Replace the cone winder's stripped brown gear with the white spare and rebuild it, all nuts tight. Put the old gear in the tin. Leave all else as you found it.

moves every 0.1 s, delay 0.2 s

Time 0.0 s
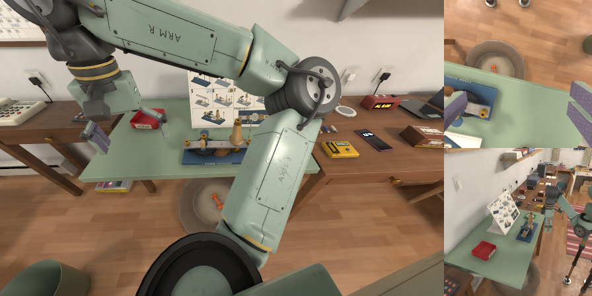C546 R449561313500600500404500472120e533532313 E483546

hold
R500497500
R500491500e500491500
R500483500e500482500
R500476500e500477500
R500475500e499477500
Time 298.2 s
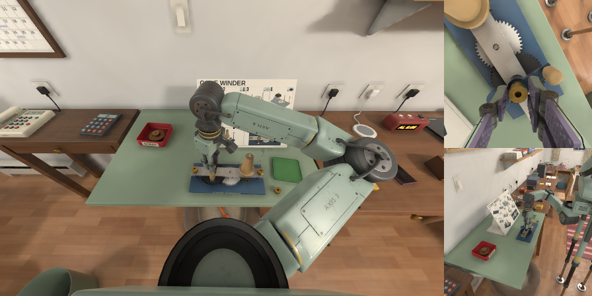C549 R490608327500600500448500415023e574568298 E501549

hold
R500500499500500500493
R499500499500500500504
R500500499500515500500
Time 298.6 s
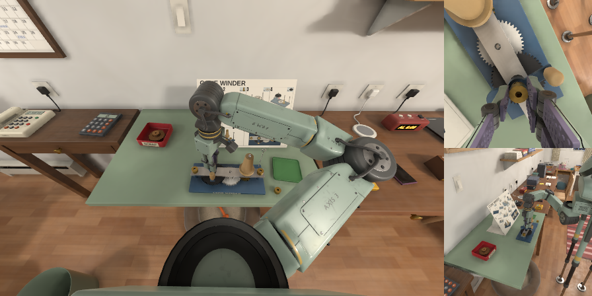C548 R490608327500600500448500414022e573568298 E501549

R500500500500539500500e502481493
R500500500500554500500
R499500500500559500500
R499500500500558500500
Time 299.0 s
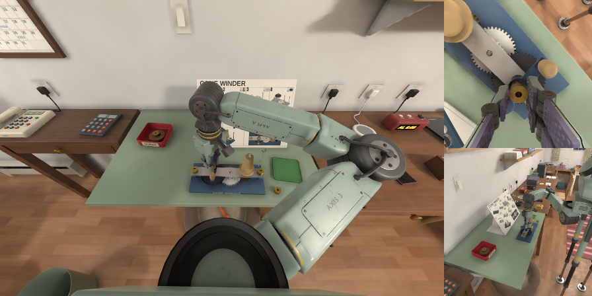C548 R490609327500600500421500439022e574565297 E501549

R499500500500558500500
R499500500500559500500e498471488
R499500500500559500500
R499500500500558500500e498488495
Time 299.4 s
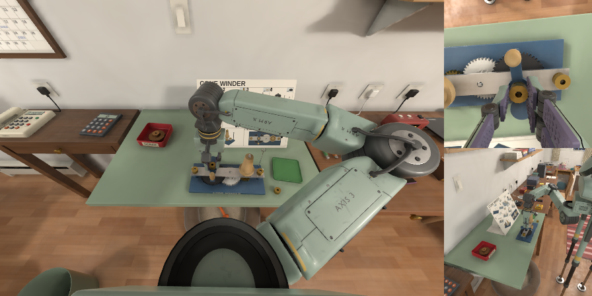C548 R490609327500600500403500522022e574555293 E501549

R499500500500559500500e499496499
R499500501500559500500e500501501
R499500501500558500500e501502501
R500500501500558500500e500500500
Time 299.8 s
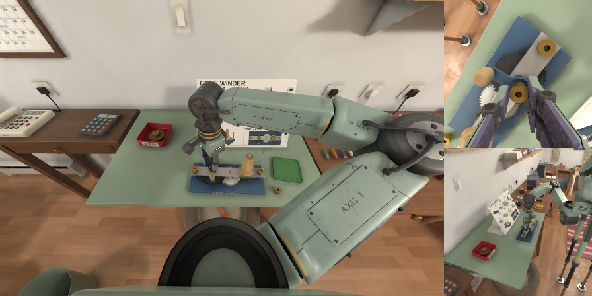C548 R490609326500600500455500589022e573547290 E501549

R500500501500558500500e499498500
R500500501500559500500e499497499
R500500501500558500500e500501501
R500500501500558500500e499498500
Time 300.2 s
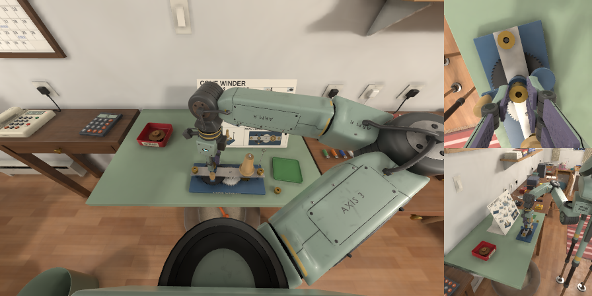C548 R490609327500600500540500592022e573547290 E501549

R500500501500559500500e500501501
R500500501500558500500e500501500
R501500500500558500500e500501500
R501500500500559500500e500503501
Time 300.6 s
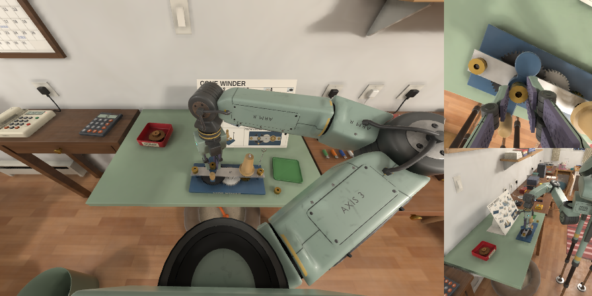C548 R490609327500600500596500528022e573547290 E501549

R501500500500558500500e500499499
R501500500500559500500e500501500
R500500500500559500500e500499500
R500500500500559500500e500501501
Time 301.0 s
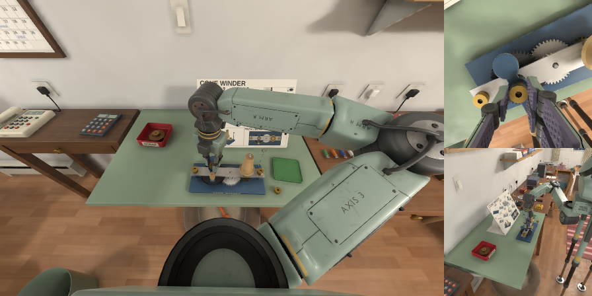C548 R490609327500600500583500445022e573547290 E501549

R500500500500558500511
R500500499500543500500e498487494
R500500499500518500500
R500500500500488500500
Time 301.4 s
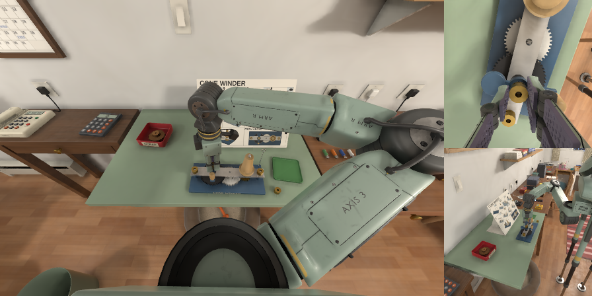C549 R490609327500600500513500401026e572545289 E501549

R500500501500461500500
R500500501500446500500
R500500500500441500500e504529511
R500500500500441500500
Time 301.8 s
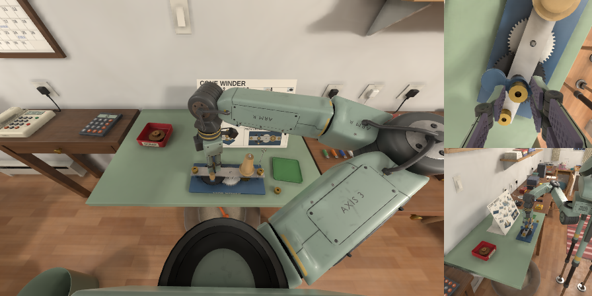C548 R490609327500600500541500409033e573547290 E501549

R500501500500442500500
R500501500500441499500
R500500500500441499500e499508505
R500500500500442500500e500506502
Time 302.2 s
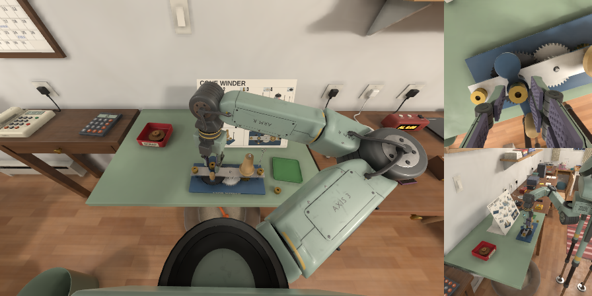C548 R490609327499600500597501474033e574559294 E501549

R500500499500441500500e500498499
R500500500500441500500e499501501
R500500500500442500500e500497499
R500500500500442500500e501502500
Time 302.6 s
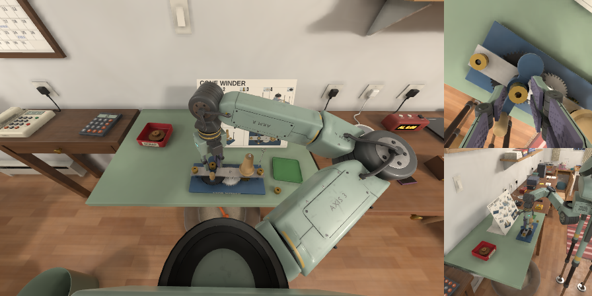C549 R490609327500600500581500558033e574562295 E501549

R500500500500441500500e500497499
R500500500500440500500e499502501
R501500500500442500500e500499499
R500500500500441500500e500503501
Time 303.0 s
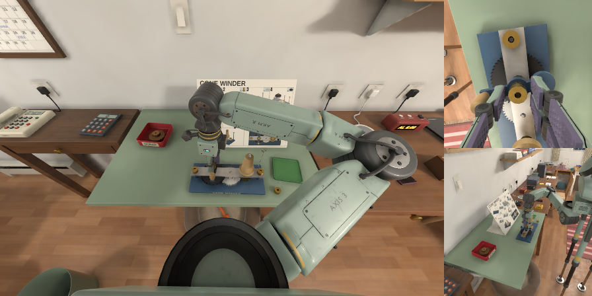C548 R490609327500600500507500600033e574562295 E501549

R500500500500441500500e500497499
R500500500500442500500e499501501
R500500500500442500500e500497499
R500500500500441500500e500502501
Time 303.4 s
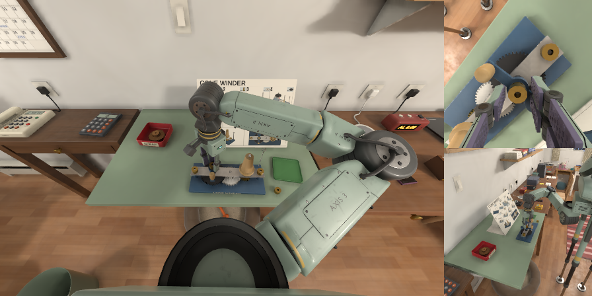C548 R490609327500600500428500569033e574561295 E501549

R500500500500441500500e501498499
R500500500500440500500e500502501
R500500500500442500500e500497499
R500500500500441500500
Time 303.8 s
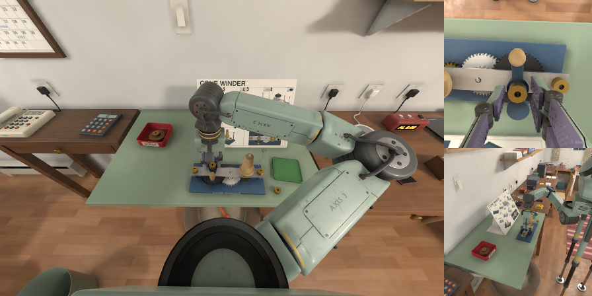C548 R490609327500600500401500488033e574562295 E501549

R500500500501442500483e498515506
R500500500500457500500
R500500500500482500500
hold
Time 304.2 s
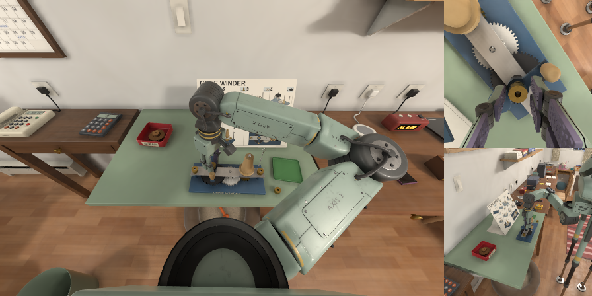C548 R490609327500600500444500417030e574565296 E501549

hold
R499500500500525500500
R499500500500549500493
R499500500500559500504
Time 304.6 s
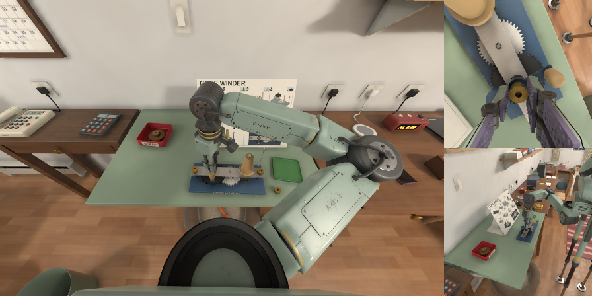C548 R490609327500600500447500415022e574566297 E501549

R499500500500559500500
R499500500500559500500e499471489
R499500500500560500500
R499500500500560500500
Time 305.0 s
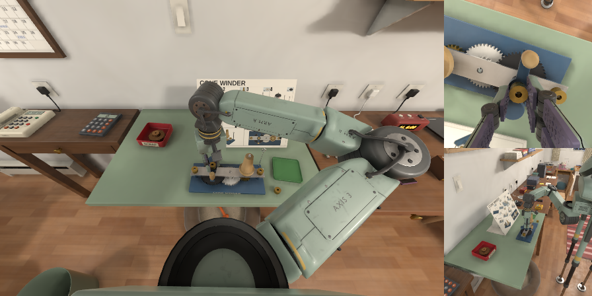C548 R490609327500600500401500484022e574558294 E501549

R499500500500561500500e498486495
R499500500500561500500e499493498
R499500501500560500500e501500500
R499500501500559500500e500502501
